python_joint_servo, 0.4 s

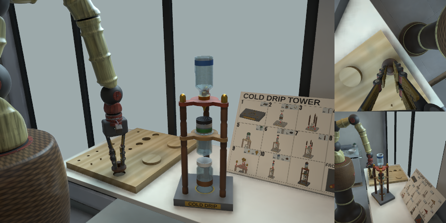R joints 1 11 52 105 0 13 -72, 427 -7 885, 0 0 -100, -94 33 0, 19. Torso joints 342. Base. Camera -122 -916 1403, 64 71 -29, 73 -68 -4
arm.servo_j([0.020, 0.192, 0.902, 1.825, 0.004, 0.221, -1.256])
arm.gripper.move(0.019)
torso.move(0.342)
base.move(0.000, 0.000, 0.000)

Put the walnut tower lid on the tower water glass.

arm.servo_j([0.048, 0.039, 0.802, 1.911, 0.002, 0.386, -1.282])
arm.gripper.move(0.009)
